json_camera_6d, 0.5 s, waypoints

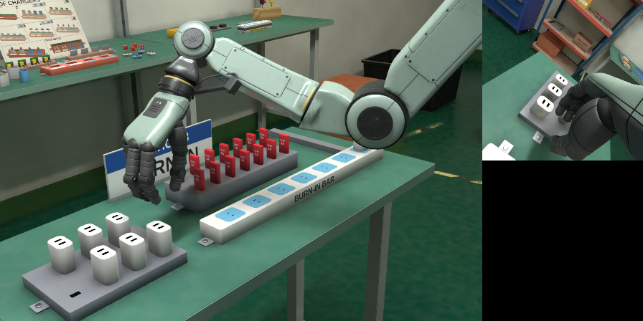R -138 49 1023, 3 92 38, -65 31 -70, 36, tips 19 29 149, 31 84 150, 9 84 150, -13 49 79. Camera 540, -3 -93 -38
{"arm": {"position": [-0.138, 0.049, 1.023], "rotation": [0.762, 0.222, -0.608, -0.646, 0.311, -0.697], "gripper": 0.036, "thumb": [0.019, 0.029, 0.149], "index": [0.031, 0.084, 0.150], "middle": [0.009, 0.084, 0.150], "ring": [-0.013, 0.049, 0.079]}}

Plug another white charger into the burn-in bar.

{"arm": {"position": [-0.288, 0.102, 0.936], "rotation": [0.723, 0.244, -0.646, -0.690, 0.290, -0.663], "gripper": 0.036, "thumb": [0.020, 0.029, 0.149], "index": [0.031, 0.084, 0.150], "middle": [0.009, 0.084, 0.150], "ring": [-0.013, 0.049, 0.079]}}
